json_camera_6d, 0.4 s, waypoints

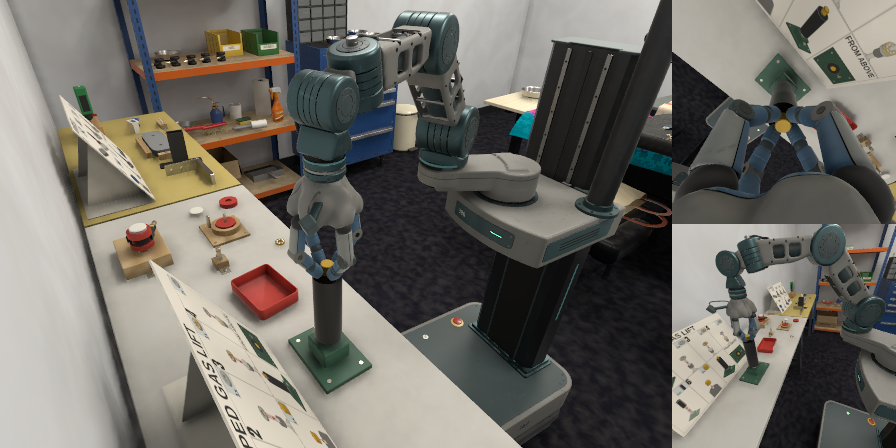R -16 64 652, 0 84 54, -57 -44 69, 18, tips 0 -19 158, 18 0 158, 0 18 158, -19 0 158. Base. Camera 1403, 0 -84 -54
{"arm": {"position": [-0.016, 0.064, 0.652], "rotation": [-0.824, 0.305, -0.477, -0.566, -0.443, 0.695], "gripper": 0.018, "thumb": [0.000, -0.019, 0.158], "index": [0.018, 0.000, 0.158], "middle": [0.000, 0.018, 0.158], "ring": [-0.019, 0.000, 0.158]}, "base": [0.000, 0.000, 0.000]}

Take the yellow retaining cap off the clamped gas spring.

{"arm": {"position": [-0.016, 0.059, 0.648], "rotation": [-0.824, 0.305, -0.477, -0.566, -0.443, 0.695], "gripper": 0.000, "thumb": [0.000, 0.002, 0.145], "index": [-0.012, 0.000, 0.138], "middle": [0.000, -0.012, 0.138], "ring": [0.012, 0.000, 0.137]}, "base": [0.000, 0.000, 0.000]}
